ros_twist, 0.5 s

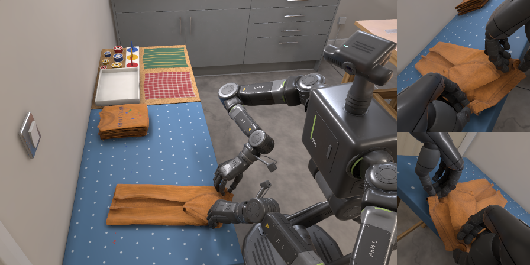R 386 -30 814, 16 10 -98, 95 26 18, 15, tips 15 32 124, 21 62 125, 4 62 124, -13 61 122, -28 62 110. L 428 86 815, 3 -14 -99, -81 57 -10, 0, tips 17 -47 119, 21 -60 124, 4 -59 123, -12 -59 122, -28 -61 110. Base. Camera 614 644 1714, -13 -74 -66, -99 16 2

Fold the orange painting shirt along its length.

right_twist: {linear: {x: 0.008, y: 0.002, z: 0.003}, angular: {x: 0.00, y: 0.00, z: 0.00}}
right_gripper: {position: 0.000}
right_thumb: {thumb_x: 0.000, thumb_y: 0.012, thumb_z: 0.001}
right_index: {index_x: 0.000, index_y: -0.015, index_z: 0.000}
right_middle: {middle_x: 0.000, middle_y: -0.014, middle_z: 0.000}
right_ring: {ring_x: 0.000, ring_y: -0.014, ring_z: 0.000}
right_little: {little_x: -0.001, little_y: -0.017, little_z: 0.000}
left_twist: {linear: {x: 0.007, y: -0.006, z: 0.001}, angular: {x: 0.00, y: 0.00, z: 0.00}}
left_gripper: {position: 0.000}
left_thumb: {thumb_x: 0.001, thumb_y: -0.004, thumb_z: -0.001}
left_index: {index_x: 0.000, index_y: 0.005, index_z: -0.001}
left_middle: {middle_x: 0.001, middle_y: 0.003, middle_z: 0.000}
left_ring: {ring_x: 0.000, ring_y: 0.003, ring_z: 0.000}
left_little: {little_x: 0.000, little_y: 0.004, little_z: 0.000}
cmd_vel: {linear: {x: 0.000, y: 0.000}, angular: {z: 0.000}}
